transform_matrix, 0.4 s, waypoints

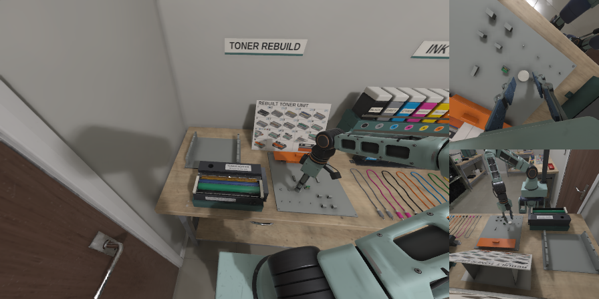R 414 -186 946, -1 0 -100, -77 64 1, 46. Base. Camera 1 142 1560, 71 6 -70, 8 -100 0
matrix: -0.642 -0.767 -0.010 0.414 -0.767 0.642 0.002 -0.186 0.005 0.009 -1.000 0.946; gripper: 0.046
base: 0.000 0.000 0.000

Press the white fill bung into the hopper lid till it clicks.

matrix: -0.642 -0.767 0.004 0.417 -0.767 0.642 0.002 -0.185 -0.004 -0.002 -1.000 0.925; gripper: 0.041
